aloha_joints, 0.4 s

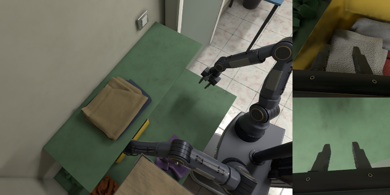R joints 33 16 14 119 -12 30 -86, 410 -298 903, 24 21 -95, 94 -31 17, 40. L joints -6 66 -35 60 27 7 -19, 782 325 867, 73 18 -66, 18 -98 -6, 42. Torso joints 501. Base. Camera 374 346 2070, 26 -31 -91, -88 -47 -10
[-0.111, 1.160, -0.604, 1.040, 0.465, 0.129, -0.326, 0.39, 0.579, 0.278, 0.245, 2.071, -0.209, 0.532, -1.504, 0.36, 0.501, 0.000, 0.000, 0.000]

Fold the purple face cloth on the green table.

[-0.220, 1.094, -0.622, 1.233, 0.521, -0.073, -0.281, 0.39, 0.579, 0.278, 0.245, 2.071, -0.209, 0.532, -1.504, 0.36, 0.501, 0.000, 0.000, 0.000]
